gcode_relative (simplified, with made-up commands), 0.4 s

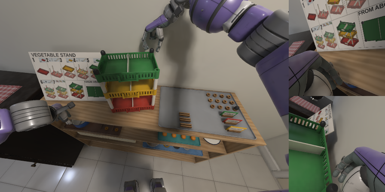R 603 -80 310, -2 4 -100, 49 87 2, 43, tips 14 17 124, 24 77 125, 6 74 126, -10 41 61. L 350 345 97, 0 0 -100, -77 -64 0, 26, tips 15 -26 124, 23 -68 125, 6 -67 126, -10 -40 66. Base. Head -4 50. Camera 107 -6 528, 64 -5 -76, -7 -100 0

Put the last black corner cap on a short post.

T1 G91 G1 X-17.7 Y-43.3 Z15.9 A-0.1 B0.0 C-3.6 S46.6
T1 M100 (thumb) 1.0 1.3 0.0
T1 M100 (index) 0.3 -6.4 0.9
T1 M100 (ring) 0.0 0.1 2.6
T2 G91 G1 X0.0 Y0.0 Z0.0 A0.0 B0.0 C0.0 S26.2
